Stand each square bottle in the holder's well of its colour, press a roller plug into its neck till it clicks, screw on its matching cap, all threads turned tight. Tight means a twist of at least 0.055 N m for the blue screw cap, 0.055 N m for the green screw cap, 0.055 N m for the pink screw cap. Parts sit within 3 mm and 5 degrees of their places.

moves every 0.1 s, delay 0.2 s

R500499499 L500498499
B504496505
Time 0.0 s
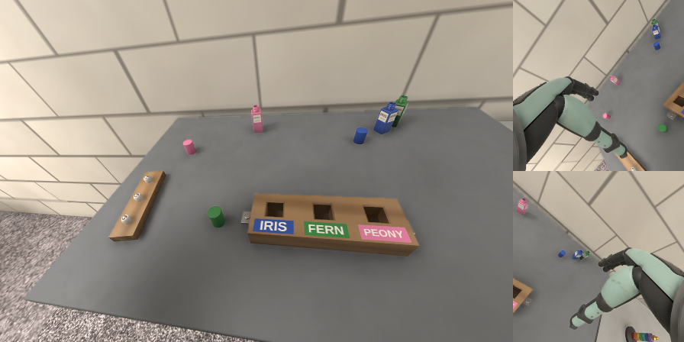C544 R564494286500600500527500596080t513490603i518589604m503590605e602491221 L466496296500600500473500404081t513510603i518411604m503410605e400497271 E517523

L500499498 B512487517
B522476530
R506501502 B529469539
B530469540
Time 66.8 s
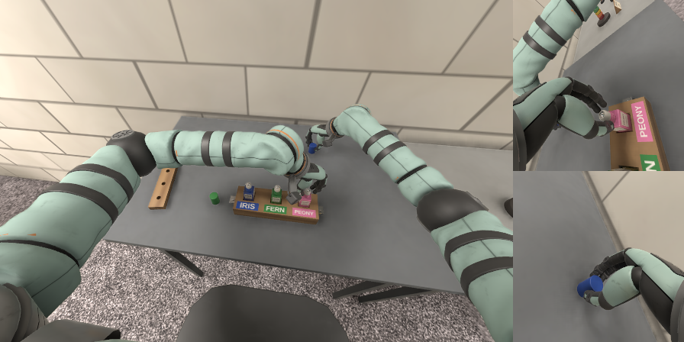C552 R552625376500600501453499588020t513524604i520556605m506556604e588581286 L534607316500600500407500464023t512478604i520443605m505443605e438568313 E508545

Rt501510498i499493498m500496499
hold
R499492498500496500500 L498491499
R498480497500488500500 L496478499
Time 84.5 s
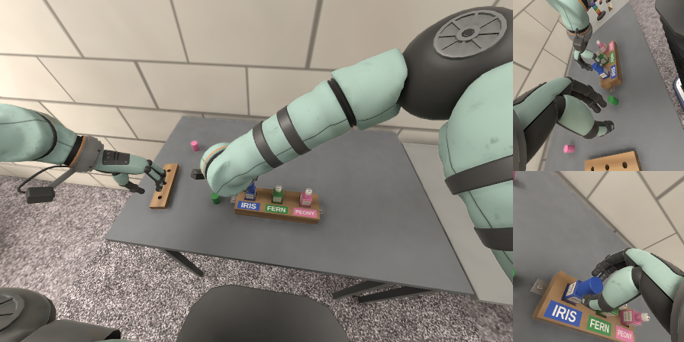C552 R495606323501600500522500598032t512517604i520562605m505562605e556524297 L439589308500600500407500464023t512478604i520443605m505443605e376518248 E508545

R500499498500449500500
R500498498500449501500e539512496
R501498499500450501500
R501499499500455500500e509488495
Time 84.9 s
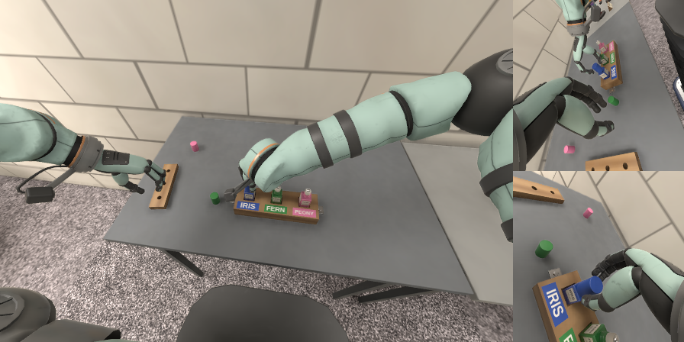C552 R494606322501600500448501585032t512517604i520562605m506562605e576531297 L439589308500600500407500464023t512478604i520443605m505443605e375518248 E508545

R501498500500461501500
R500497501500464501500e510522502
R500498501500459500500
R502499499500451500500
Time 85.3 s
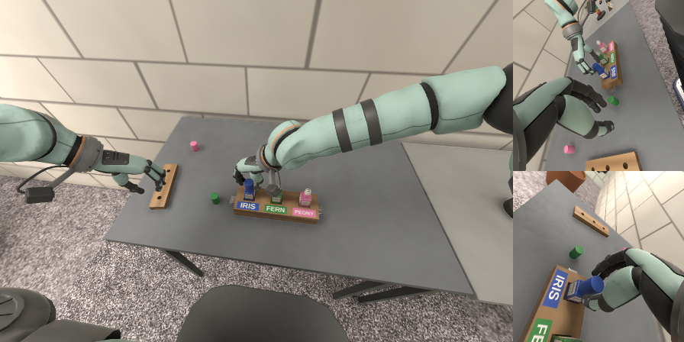C552 R495607322501600500409501542032t512517604i520562605m506562605e578527296 L439589308500600500407500464023t512478604i520443605m505443605e375518248 E508545

R502498498500448501500
R500498498500449501500
R499498497500449500500
R499499497500452500500t500503500i500498500m500497500e457518505
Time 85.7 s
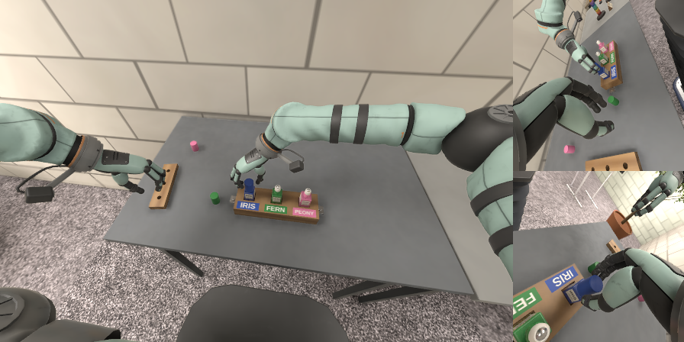C552 R495606323500600501406501466032t512517604i520562605m506562605e576551298 L439589308500600500407500464023t512478604i520443605m505443605e375518248 E508545

R500498498500467500500t500505500i500497500m500495500e467515502
R501498499501483499500
R502498499501493499500t500504500i500497500m500495500e490504500
Rt500503500i500497500
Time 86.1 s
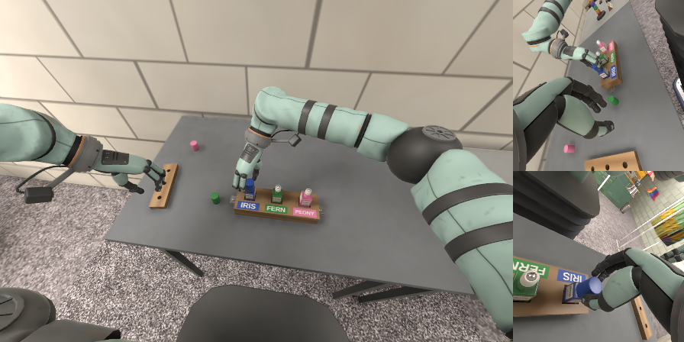C552 R495606322499600500440499420027t512520604i520560605m506559605e564557300 L439589308500600500407500464023t512478604i520443605m505443605e376518248 E508545

Rt500503500
Rt500499500i500497501m499500500
R501499499500502500500t501502499i500501500m500498499
R501501499500509500500t501509498i500498499m499495498
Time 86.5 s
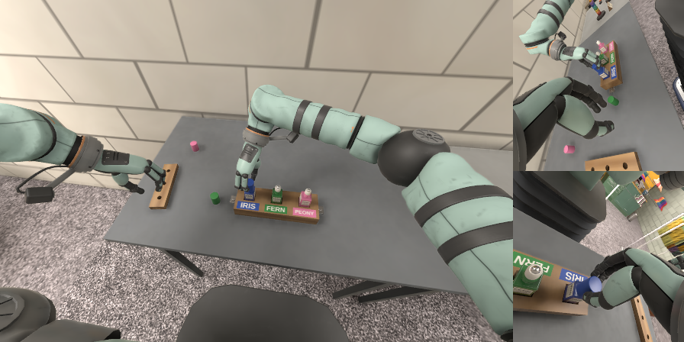C552 R495606323499600500444500417022t512522604i520557605m506556605e563558300 L439589308500600500407500464023t512478604i520443605m505443605e375518248 E508545

R501502499500519500500t502515496i499495498m500492497
R502501498500533500500t501511497i499496499m500494498
R502500498500546500500t501512497i499496499m500494498
R501500498500551500500t501513496i499495499m500493498
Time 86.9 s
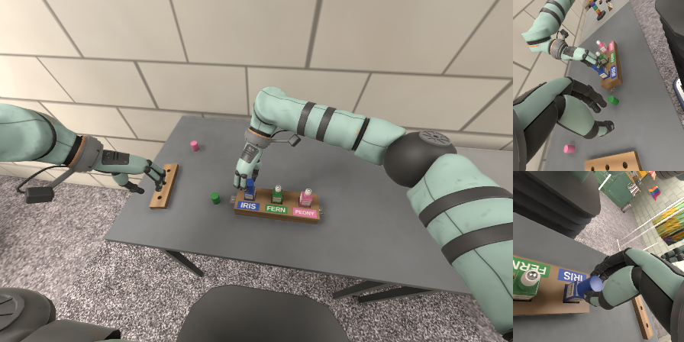C552 R495606323500600500427500431019t513524604i520556604m505555605e571559299 L439589308500600500407500464023t512478604i520443605m505443605e375518248 E508545

R501500499500551500500t501515495i499494498m499492497e533481493
R501500499501551501500t501517495i499493499m499491497
R501500499501551501500i499493498
R501499498500550501500
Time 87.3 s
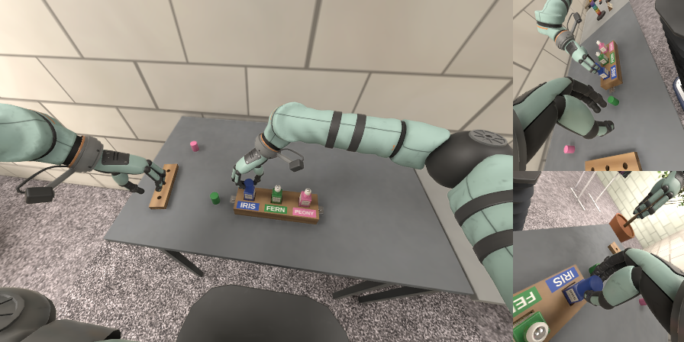C552 R495607323501600501400501500018t513525604i519556604m505555605e584551296 L439589308500600500407500464023t512478604i520443605m505443605e375518248 E508545

R500500498499549501500
R500499499500550501500
R501499499501551501500
R501499499501552500500
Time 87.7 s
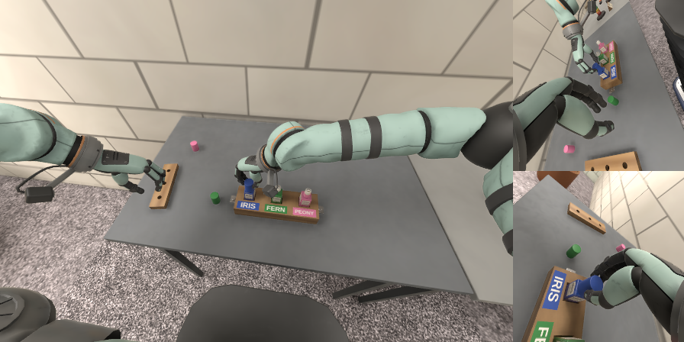C552 R495607323501600500421501561018t512525604i519556604m504555605e584543297 L439589308500600500407500464023t512478604i520443605m505443605e375518248 E508545

R500499499501548500500
R500499499501530500500
R501499499t507517495m500490496
hold
